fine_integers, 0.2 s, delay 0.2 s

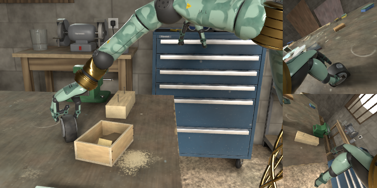R 413 20 250, 0 0 -100, 100 0 0, 81, tips 13 -10 103, 18 89 104, 3 90 105. L 517 427 67, 25 -5 -97, -23 -97 0, 25, tips 13 -12 104, 13 -64 105, 5 -36 62. Camera -152 709 352, 73 -61 -30, -64 -77 0
41286,2022,24969,22208,22218,-46,8060,1259,-1032,10330,1784,8896,10429,338,8961,10529,51667,42716,6674,30695,-3541,4002,2550,1273,-1239,10447,1281,-6449,10549,520,-3649,6223

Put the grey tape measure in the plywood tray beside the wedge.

41283,2008,24972,22210,22220,-52,8060,1258,-1031,10331,1785,8896,10429,337,8961,10529,51710,42651,5910,30690,-3531,4033,1790,1271,-1839,10411,1331,-5399,10458,521,-3650,6234
